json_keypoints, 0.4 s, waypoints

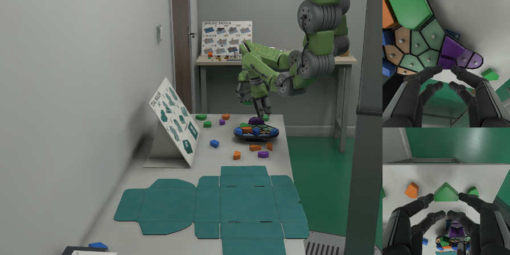R 474 -315 94, -6 22 -97, -96 -27 0, 44, tips 18 -30 146, 18 30 147, -18 9 141, -18 -9 141. L 351 -150 86, -20 -11 -97, 51 -86 0, 15, tips 19 16 148, 18 -15 148, -18 -13 147, -18 13 147. Base. Camera -133 1894 769, 36 -87 -34, -93 -37 -3
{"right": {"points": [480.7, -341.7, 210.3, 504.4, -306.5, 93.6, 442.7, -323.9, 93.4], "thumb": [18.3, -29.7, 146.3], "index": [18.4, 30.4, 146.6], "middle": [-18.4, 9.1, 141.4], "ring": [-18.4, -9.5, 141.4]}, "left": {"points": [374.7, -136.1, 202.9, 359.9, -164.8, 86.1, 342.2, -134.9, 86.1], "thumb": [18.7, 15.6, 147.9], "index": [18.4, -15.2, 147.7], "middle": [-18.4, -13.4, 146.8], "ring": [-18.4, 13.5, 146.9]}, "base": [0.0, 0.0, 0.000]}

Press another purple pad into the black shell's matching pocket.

{"right": {"points": [481.9, -342.7, 209.2, 498.5, -309.4, 92.5, 450.7, -322.9, 92.4], "thumb": [18.3, -13.9, 142.3], "index": [18.4, 7.5, 140.4], "middle": [-18.4, 8.2, 141.2], "ring": [-18.4, -8.6, 141.2]}, "left": {"points": [376.0, -137.0, 202.1, 360.1, -164.0, 85.3, 344.4, -137.6, 85.4], "thumb": [18.6, 13.8, 147.4], "index": [18.4, -14.1, 147.4], "middle": [-18.4, -13.6, 146.8], "ring": [-18.4, 13.6, 146.9]}, "base": [-0.1, 0.0, 0.000]}
